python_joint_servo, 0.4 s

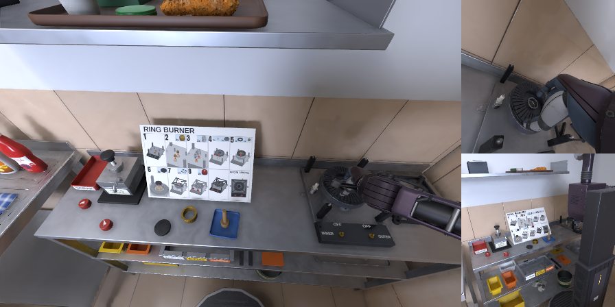R joints 75 79 -101 121 22 -60 96, 463 -347 181, 18 -3 -98, 88 -44 17, 33, tips 12 8 105, 13 71 106, 5 37 62, -8 34 56, -18 33 50. Torso joints 806. Base. Camera 128 0 677, 67 4 -74, 5 -100 0
arm.servo_j([1.302, 1.379, -1.764, 2.110, 0.379, -1.056, 1.668])
arm.gripper.move(0.033)
arm.move_thumb(0.012, 0.008, 0.105)
arm.move_index(0.013, 0.071, 0.106)
arm.move_middle(0.005, 0.037, 0.062)
arm.move_ring(-0.008, 0.034, 0.056)
arm.move_little(-0.018, 0.033, 0.050)
torso.move(0.806)
base.move(0.000, 0.000, 0.000)

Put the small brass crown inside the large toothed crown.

arm.servo_j([1.357, 1.197, -1.823, 2.288, 0.377, -1.239, 1.814])
arm.gripper.move(0.037)
arm.move_thumb(0.012, 0.006, 0.105)
arm.move_index(0.013, 0.073, 0.106)
arm.move_ring(-0.009, 0.034, 0.055)
arm.move_little(-0.018, 0.033, 0.049)
